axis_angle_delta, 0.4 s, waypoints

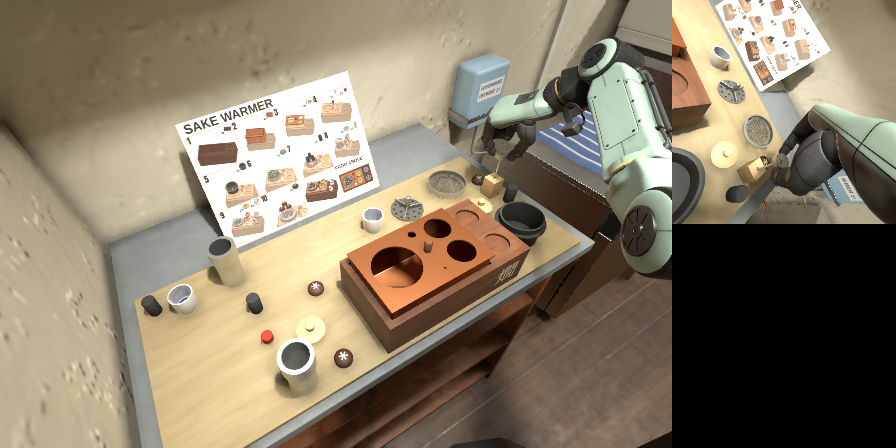R -32 -678 141, -14 -16 -98, 74 -67 0, 10, tips 19 35 148, 21 76 150, 8 53 80, -13 49 71. Base. Camera 391 -29 651, -3 -69 -72, -99 11 -7

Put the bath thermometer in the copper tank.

position: 2.3 2.9 5.6; rotation: 0.99 -0.07 0.14 0.2; gripper: 0.0; thumb: 0.2 1.6 -0.5; index: 0.2 -1.7 -0.5; middle: 0.0 0.0 -0.3; ring: 0.0 0.1 -0.3
base: 0.0 0.0 0.0
